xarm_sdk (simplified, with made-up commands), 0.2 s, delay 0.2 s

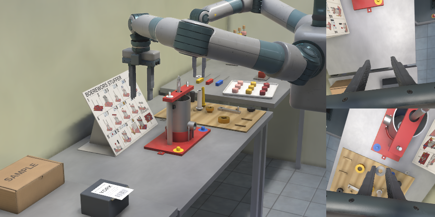R 598 -184 256, 0 0 -100, 97 25 0, 27. L 598 370 314, 0 0 -100, -100 3 0, 57. Camera -261 1982 884, 41 -85 -32, -90 -43 0
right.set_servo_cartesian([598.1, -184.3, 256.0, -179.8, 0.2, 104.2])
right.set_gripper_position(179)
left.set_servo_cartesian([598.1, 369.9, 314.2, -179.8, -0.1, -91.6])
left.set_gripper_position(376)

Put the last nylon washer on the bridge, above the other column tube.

right.set_servo_cartesian([621.6, -114.2, 287.8, -179.9, 0.2, 103.9])
right.set_gripper_position(0)
left.set_servo_cartesian([598.1, 370.6, 314.0, -179.8, -0.2, -91.6])
